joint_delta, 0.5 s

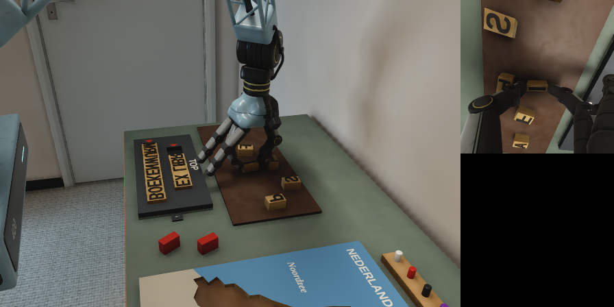R joints -4 46 25 106 -28 37 -136, 646 253 34, -4 0 -100, -100 -3 4, 37, tips 0 -31 176, 30 117 163, 0 29 178, -30 118 163. Torso joints 495. Camera 285 -516 536, 32 81 -50, 93 -37 1

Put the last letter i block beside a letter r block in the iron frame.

R487467514522513515524485t500504499i500490507m500494499r500494505
